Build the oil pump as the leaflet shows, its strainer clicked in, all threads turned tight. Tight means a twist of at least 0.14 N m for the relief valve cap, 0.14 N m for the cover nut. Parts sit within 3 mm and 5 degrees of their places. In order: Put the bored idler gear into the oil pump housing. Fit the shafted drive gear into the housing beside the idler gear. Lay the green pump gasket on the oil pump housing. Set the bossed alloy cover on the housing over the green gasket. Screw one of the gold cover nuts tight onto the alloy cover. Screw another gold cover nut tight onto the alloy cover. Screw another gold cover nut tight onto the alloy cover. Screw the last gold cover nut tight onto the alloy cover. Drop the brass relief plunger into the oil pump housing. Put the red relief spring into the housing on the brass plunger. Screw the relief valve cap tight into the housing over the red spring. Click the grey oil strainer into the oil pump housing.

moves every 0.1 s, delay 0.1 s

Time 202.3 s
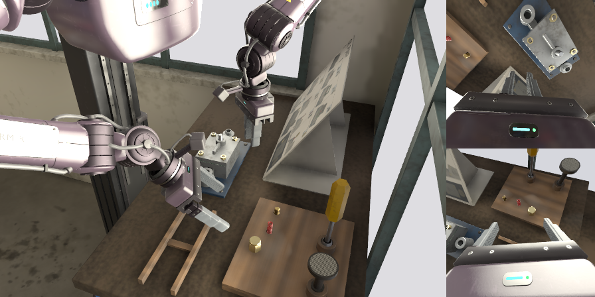C537 R504634380568573506509500400098e405548325 L522634436500600500462500592025e568529477

B528527500
B518517500
B507506500
hold
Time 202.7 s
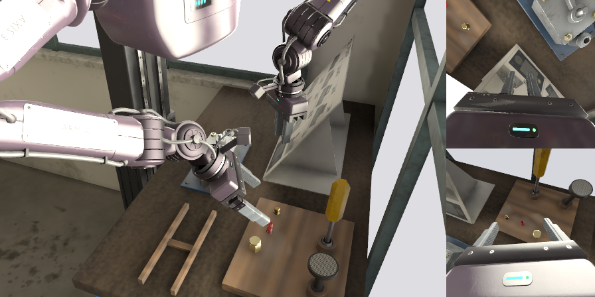C537 R520634383568573506509500400098e423548328 L537634439499600500462500592025e586529479

hold
hold
hold
hold
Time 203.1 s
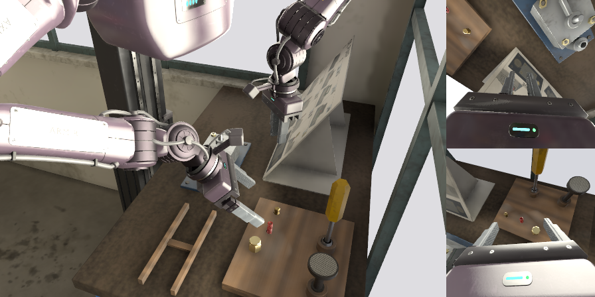C537 R517634382568573506509500400098e423548328 L535634438500600500462500593025e586529479

hold
hold
hold
hold
